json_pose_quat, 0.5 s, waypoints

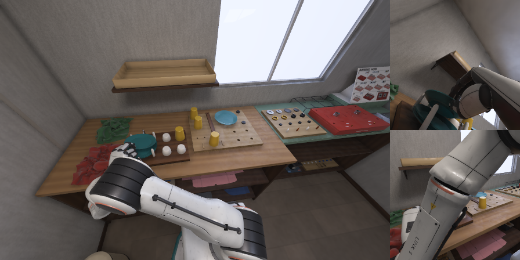R 528 447 979, 86 -27 -43, 41 -14 90, 0, tips 22 59 175, 33 79 178, 10 77 178, -15 61 79, -31 60 72. Base. Head -8 45. Camera 22 148 1590, 70 -10 -70, -14 -99 0
{"arm": {"position": [0.528, 0.447, 0.979], "rotation": [0.429, 0.684, 0.496, 0.319], "gripper": 0.000, "thumb": [0.022, 0.059, 0.175], "index": [0.033, 0.079, 0.178], "middle": [0.010, 0.077, 0.178], "ring": [-0.015, 0.061, 0.079], "little": [-0.031, 0.060, 0.072]}, "base": [0.000, 0.000, 0.000], "head": [-0.141, 0.780]}

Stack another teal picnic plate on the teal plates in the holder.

{"arm": {"position": [0.523, 0.449, 0.947], "rotation": [0.359, 0.725, 0.524, 0.266], "thumb": [0.024, 0.078, 0.168], "index": [0.030, 0.062, 0.171], "middle": [0.007, 0.059, 0.166], "ring": [-0.014, 0.060, 0.080], "little": [-0.030, 0.059, 0.073]}}
